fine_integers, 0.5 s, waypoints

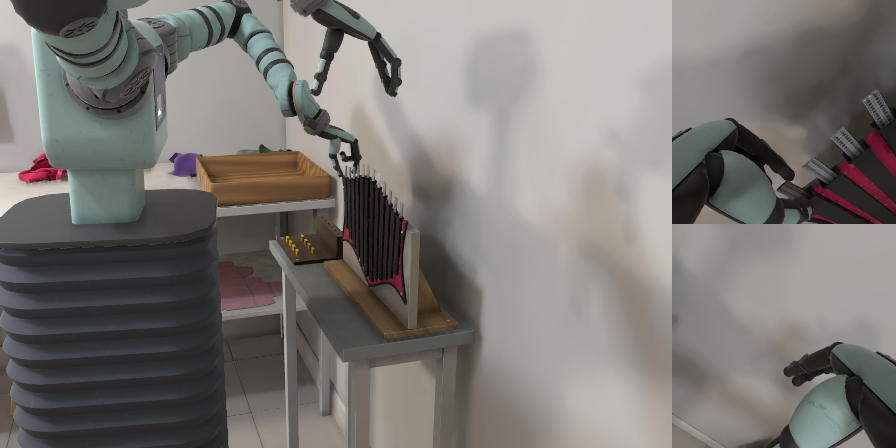R 359 -335 483, 0 0 -100, 100 0 0, 81, tips 13 -10 103, 18 89 104, 3 90 105. L 450 278 232, 11 -9 -99, -96 -26 -8, 11, tips 13 -22 105, 13 -56 105, 6 -37 60. Base. Camera 201 -1249 581, 14 95 -29, 99 -15 0
35874,-33463,48322,-22205,-22187,-2,8060,1264,-1037,10329,1783,8900,10427,339,8963,10528,44986,27814,23162,24796,-19119,2176,1111,1259,-2249,10478,1307,-5568,10523,561,-3673,6039,0,0,0

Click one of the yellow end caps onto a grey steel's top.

35886,-33465,48300,-22203,-22185,8,8060,1258,-1031,10331,1785,8896,10429,337,8961,10529,44553,28459,26580,24796,-19118,2177,1094,1256,-2219,10456,1274,-5663,10557,559,-3697,6158,-4,-11,0
